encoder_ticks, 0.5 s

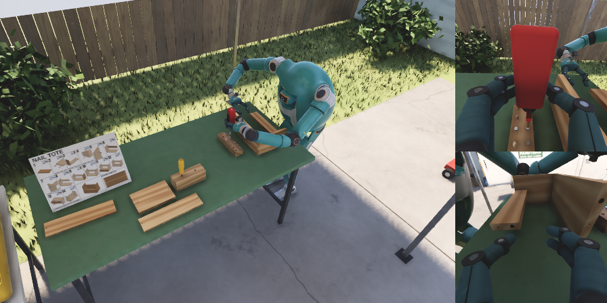R joints 24 72 -24 110 143 -55 -5, 369 -172 72, -2 96 -27, 100 3 0, 50, tips 0 -34 145, 12 32 146, -12 33 147. L joints 67 21 -3 70 97 -83 27, 588 -7 189, -4 -98 -21, -100 4 1, 35, tips 0 26 144, 12 -26 146, -12 -27 146. Torso joints 423. Base. Camera 1468 1262 1359, -41 -60 -68, -85 52 5
2325,2863,1772,3294,3675,1417,1993,50,0,-34,145,12,32,146,-12,33,147,2811,2287,2009,2849,3146,1101,2350,35,0,26,144,12,-26,146,-12,-27,146,423,0,0,2048

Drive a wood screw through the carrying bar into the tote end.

2326,2862,1772,3293,3675,1416,1993,50,0,-34,145,12,33,146,-12,33,147,2807,2283,2006,2840,3144,1104,2338,20,0,-13,124,12,6,133,-12,6,132,424,0,0,2048
